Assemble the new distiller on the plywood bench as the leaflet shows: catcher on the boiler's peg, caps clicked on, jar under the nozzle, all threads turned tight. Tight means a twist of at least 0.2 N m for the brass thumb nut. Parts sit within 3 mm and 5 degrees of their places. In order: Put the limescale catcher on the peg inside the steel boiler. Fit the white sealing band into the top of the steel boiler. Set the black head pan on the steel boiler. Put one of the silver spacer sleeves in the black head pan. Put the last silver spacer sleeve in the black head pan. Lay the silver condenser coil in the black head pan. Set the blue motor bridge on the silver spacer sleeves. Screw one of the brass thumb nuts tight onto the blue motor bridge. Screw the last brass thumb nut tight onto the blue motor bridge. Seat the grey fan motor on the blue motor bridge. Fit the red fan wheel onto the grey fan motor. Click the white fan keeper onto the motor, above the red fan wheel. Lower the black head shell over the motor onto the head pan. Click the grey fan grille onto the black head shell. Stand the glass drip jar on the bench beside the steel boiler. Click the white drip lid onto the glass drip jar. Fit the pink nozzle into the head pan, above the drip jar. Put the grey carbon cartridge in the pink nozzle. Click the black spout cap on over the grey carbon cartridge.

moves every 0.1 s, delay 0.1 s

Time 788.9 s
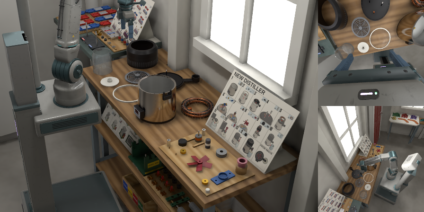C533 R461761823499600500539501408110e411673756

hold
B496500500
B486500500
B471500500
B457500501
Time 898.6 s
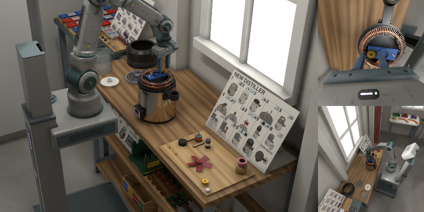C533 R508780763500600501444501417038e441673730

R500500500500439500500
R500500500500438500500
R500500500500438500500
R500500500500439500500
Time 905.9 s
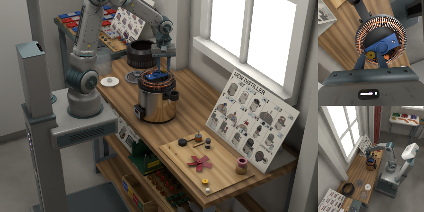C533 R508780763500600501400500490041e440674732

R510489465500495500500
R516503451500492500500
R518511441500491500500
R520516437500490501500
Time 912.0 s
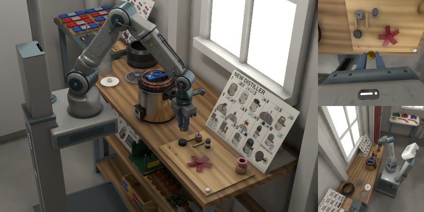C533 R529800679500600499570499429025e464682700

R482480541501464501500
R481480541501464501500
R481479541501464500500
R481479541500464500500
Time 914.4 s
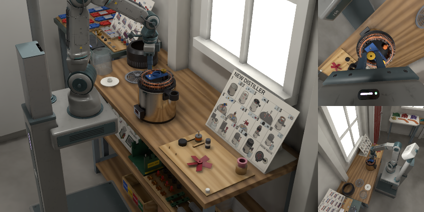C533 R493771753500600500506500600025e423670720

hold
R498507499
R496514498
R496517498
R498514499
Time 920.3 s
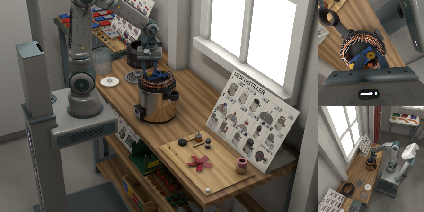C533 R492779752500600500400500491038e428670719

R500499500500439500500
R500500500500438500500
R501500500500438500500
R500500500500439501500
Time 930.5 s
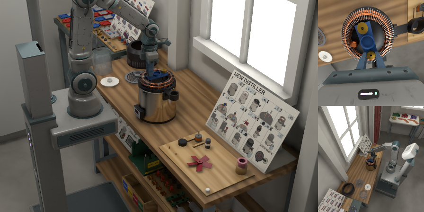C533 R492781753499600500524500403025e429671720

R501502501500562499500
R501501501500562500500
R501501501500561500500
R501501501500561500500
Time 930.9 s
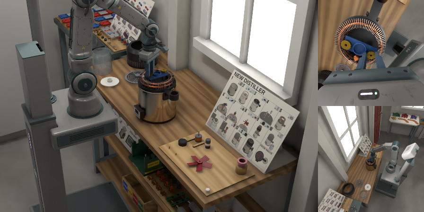C533 R492781753500600500441500419025e429671720

R501501501500561500500
R501501501500561500500
R501501501500561500500
R501501501500562500500
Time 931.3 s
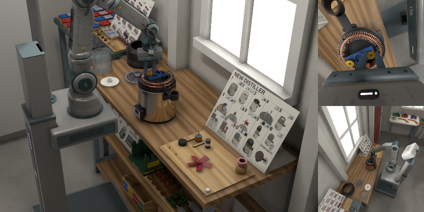C533 R492781753499600500400499492025e429671720

R501501501500558500500
R501501501500537500500
R501501501500515500500
hold
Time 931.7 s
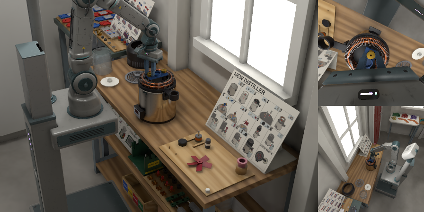C533 R493781753499600501416499555025e429671720

hold
R501500501500498500513
R501500501500492500500
R500499500500473500500
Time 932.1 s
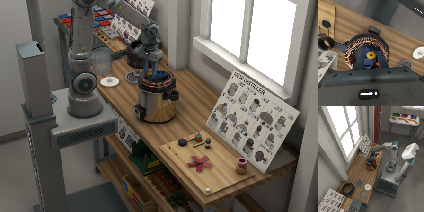C533 R493781754499600501416499554038e429671720

R500497500500453500500
R500497500500441500500
R500498500500439500500
R500499499500439500500
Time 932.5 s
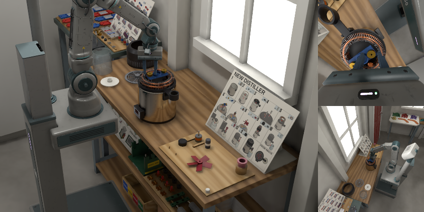C533 R493780754499600500402499480038e429671720

R500499499500439500500
R500500500500438500500
R500500500500438500500
R500500500500439500500
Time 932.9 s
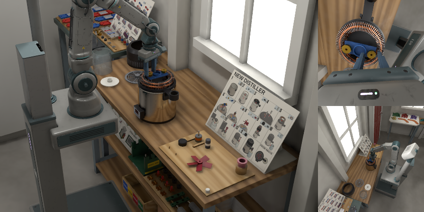C533 R493780754500600500452500412038e428670720

R500500500500439500500
R500500500500439501500
R500500500500439501500
R500500500500439500500
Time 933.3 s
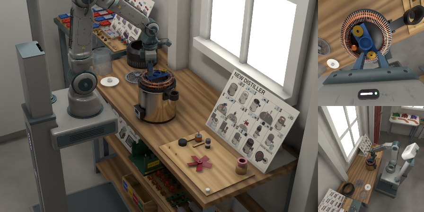C533 R493780754499600500525500403038e428670720

R500500499500439500500
R500499499500438500500
R500500500500438500500
R500500500500439500500
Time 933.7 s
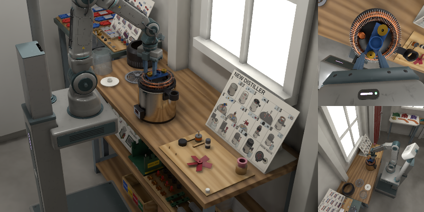C533 R493780753500600500594500467038e428670720

R500500500500439500500
R500500500500439500500
R500500500500439500500
R500501500500439500500
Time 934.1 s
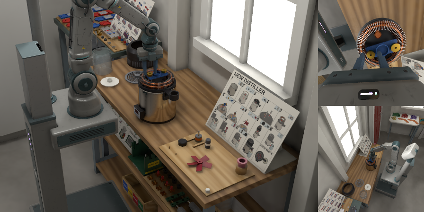C533 R493780753500600500591500541038e428670720

R500502499500439500500
R500502499500438500500
R500502500500442500500
R500501500500463500500
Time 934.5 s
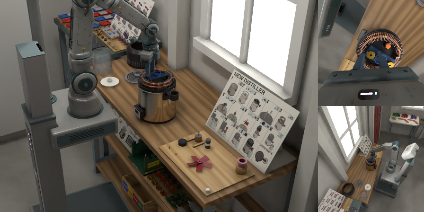C533 R493780753500600500528500596038e429670720

R500501500500485500500
hold
hold
hold
R500500500500502500474
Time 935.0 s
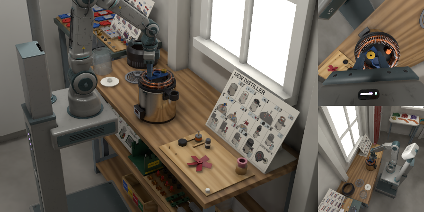C533 R493781753500600500505500600038e429671720

R500501500500507500500
R500501500500527500500
R500502500500548500500
R500502500500559500500
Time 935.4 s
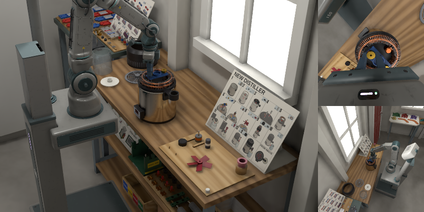C533 R493781753500600500530500596025e429670720

R500502500500561500500
R500502500500562500500
R500502501500562500500
R500502501500562500500
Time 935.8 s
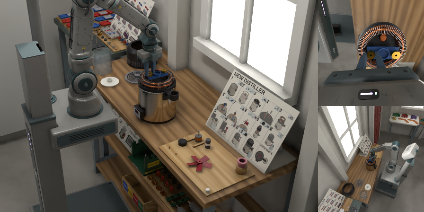C533 R493781753500600500587500550025e429671720

R500502501500562500500
R500502501500562500500
R500502501500562500500
R500502501500562500500
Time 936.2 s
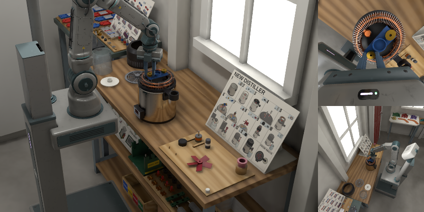C533 R492781753499600500590501456025e429671720

R500502501500562500500
R501502501500562500500
R501502501500562500500
R501502501499562500500
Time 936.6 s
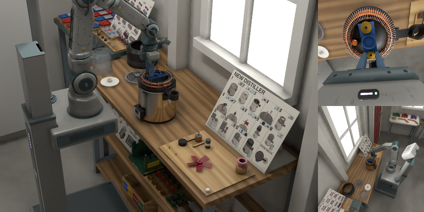C533 R492781753499600501524501403025e429671720

R501502501499562500500
R501502501500562499500
R501502502500562499500
R501502502500561499500
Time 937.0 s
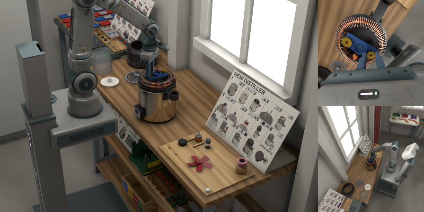C533 R492781753499600500451500413025e429671720

R501502502500561500500
R501502502500562500500
R501502501500562500500
R501502501500562499500
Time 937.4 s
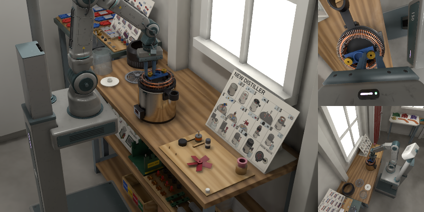C533 R492781753499600500402499481025e429671720

R501502501500558499500
R501502501500538499500
R501501501500516500500
hold
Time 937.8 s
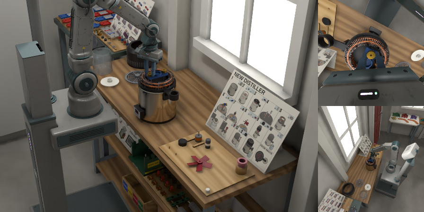C533 R493781753499600500416499554025e429671720

hold
R501501501500498500513
R501500501500493500500
R501499501500473500500
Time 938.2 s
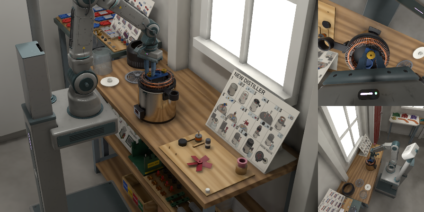C533 R493781754499600500416499554037e430671720

R500497500500453500500
R500497500501441500500
R500497500501439500500
R500499499500439500500
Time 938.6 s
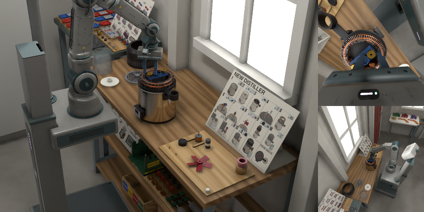C533 R493780754499600500400499501038e429671720

R500500499500439500500
R500500500500439500500
R500500500500439500500
R499500500500438500500
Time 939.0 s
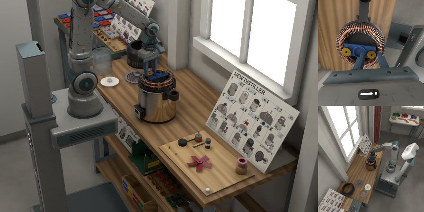C533 R493780754500600500434500425038e429671720

R500500500500438501500
R500500500500439500500
R500500499500439500500
R499500499500439500500
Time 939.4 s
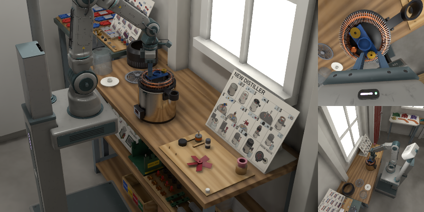C533 R493780754500600501525501403038e428670720

R500500500500439500500
R500500500500439500500
R500500500500438500500
R500500500500438500500
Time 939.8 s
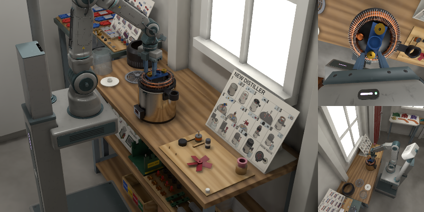C533 R493780754500600501585501447038e428670720

R500500500500439500500
R500500499500439500500
R500500499500439500500
R500501500500439500500
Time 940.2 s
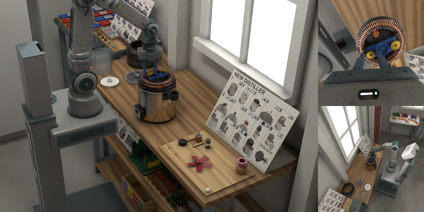C533 R493780753499600500595500531038e428670720

R500502500500439500500
R500502500500438500500
R500502499500442500500
R500501500500463500500
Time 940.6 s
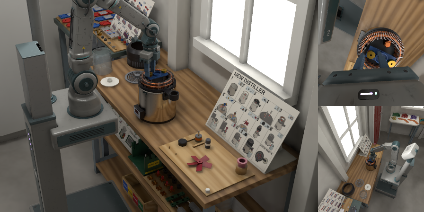C533 R493780753499600500528500596038e429671720

R499501500500485500500
hold
R500500500
hold
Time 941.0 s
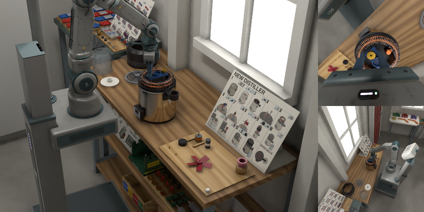C533 R492781753500600500505500600038e429671720

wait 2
R500500500500502500474
R500501500500507500500
R500501500500526500500
R500502500500546500500
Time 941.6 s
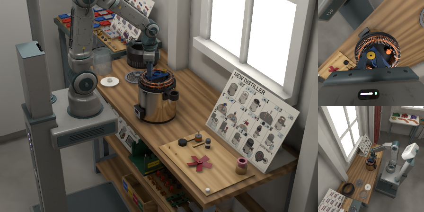C533 R493781753500600500509500600025e429671720

R500502500500557500500
R500502500500559500500
R500502500500560500500
R500502500500560500500
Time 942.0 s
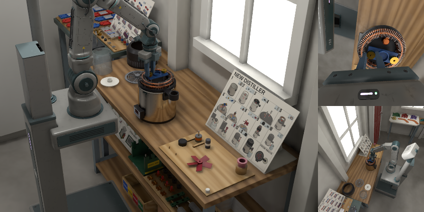C533 R493781753499600500579500561025e429671720

R500502500500560500500
R500502500500560500500
R500502500499560500500
R500502500499560500500
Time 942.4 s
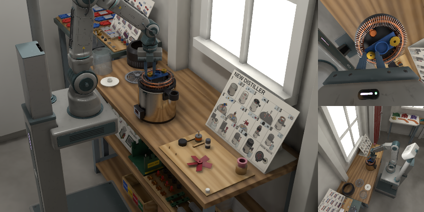C533 R492781753499600501600501493025e429671720

R500502500500560500500
R501502500500560499500
R501502500500560499500
R501502500500560500500
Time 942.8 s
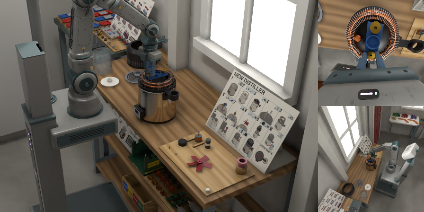C533 R492781753500600500552500415025e429671720

R501502500500560500500
R501502500500560500500
R501502500500560500500
R501502500500558500500
